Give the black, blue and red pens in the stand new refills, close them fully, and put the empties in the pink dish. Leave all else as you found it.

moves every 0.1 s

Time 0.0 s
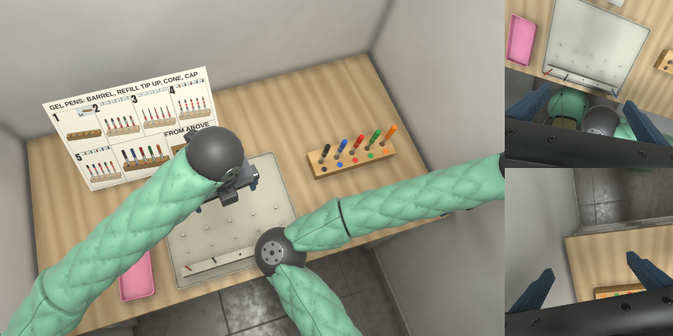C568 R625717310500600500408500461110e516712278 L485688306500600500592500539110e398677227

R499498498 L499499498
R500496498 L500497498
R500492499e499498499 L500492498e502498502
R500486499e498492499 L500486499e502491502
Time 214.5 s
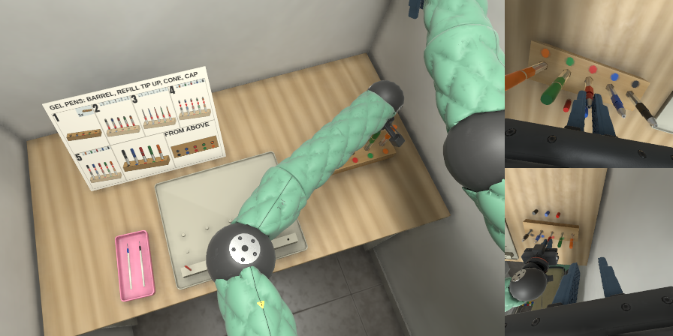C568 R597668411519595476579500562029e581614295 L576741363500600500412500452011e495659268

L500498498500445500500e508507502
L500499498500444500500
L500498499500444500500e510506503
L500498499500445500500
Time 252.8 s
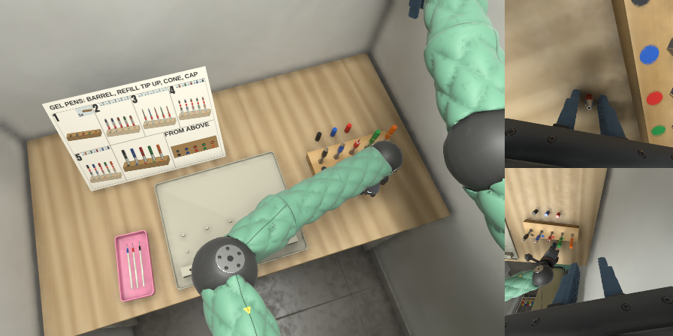C568 R597668411519595476579500562029e581613295 L581768338500600500527500596028e488670264

hold
hold
hold
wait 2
L499497499
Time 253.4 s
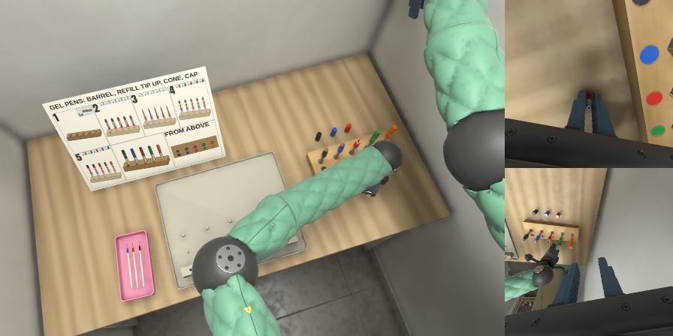C568 R597668411519595476579500562029e581613295 L581768338500600500526500597011e488670264

L500491499
L500484499
L500481498
L500482498
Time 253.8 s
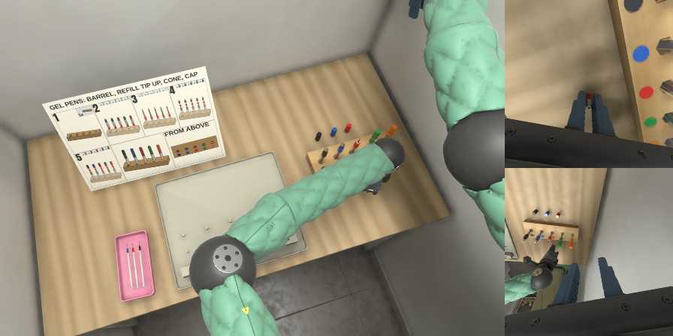C568 R597668411519595476579500562029e581613295 L581763338500600500526500597011e487667264

L500488499
hold
hold
hold
hold
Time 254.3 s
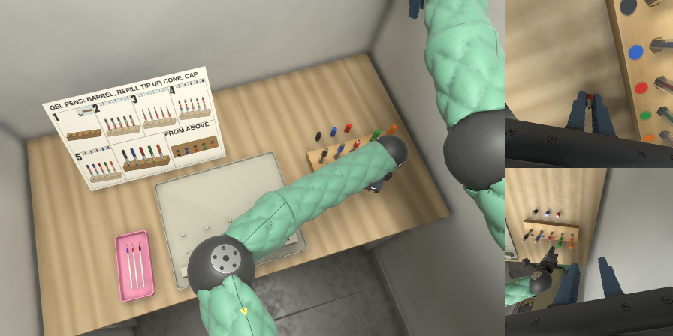C568 R597669411519595476579500562029e581613295 L581761338500600500526500597011e486666264

L500489499e503500501
L500477500500499500500e503493502
L499461504500497500500e500485501
L499450507500495499500e502480503
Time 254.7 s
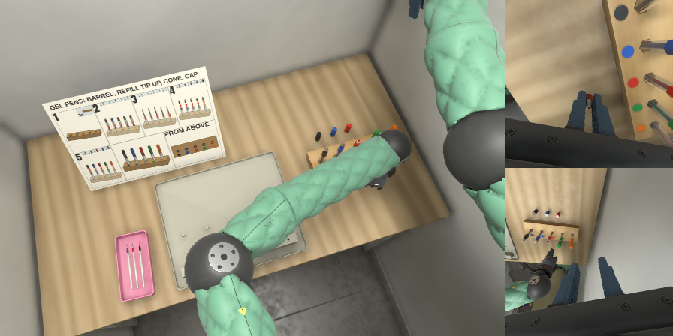C568 R597668411519595476579500562029e581613295 L581753339500600500524500597011e486661264

L497441515500494500500e503476502
Re516513514 L495444521500493500500e509480504
L492454530500493500500e514486506
L490468536500493500500e520496508
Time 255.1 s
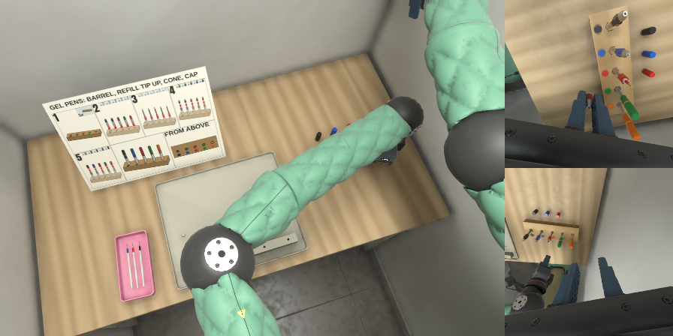C568 R597668411519595476579500562029e581613295 L579730349500600500514500599011e487649265

L489483537500493500500e523504509
L490498531500495500500e523510509
L493508518501497500500e518516507
L496512508e512518504
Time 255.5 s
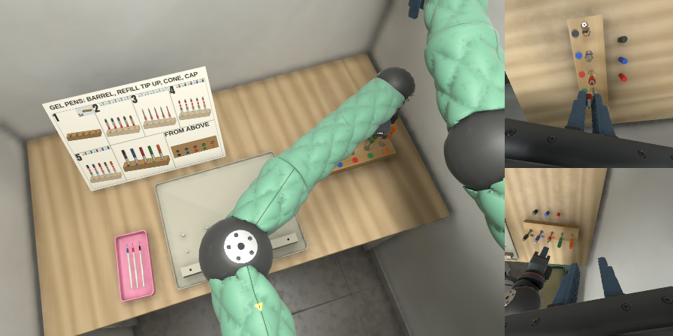C568 R597669411519595475579500562029e581613295 L576728362500600499507501600011e494650267

L498508501e509514503
hold
hold
hold
